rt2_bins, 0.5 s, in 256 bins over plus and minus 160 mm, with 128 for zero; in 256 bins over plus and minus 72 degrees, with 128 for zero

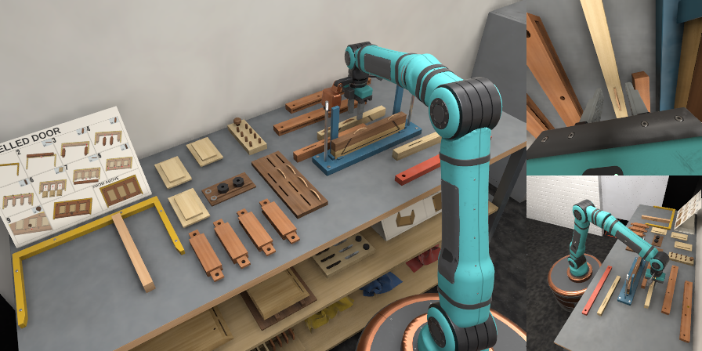R 803 -95 57, 0 1 -100, -99 -15 0, 40. Base. Camera -309 616 915, 72 -22 -66, -35 -93 -8

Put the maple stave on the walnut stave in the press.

0 129 123 125 128 128 128 163 128 128 128
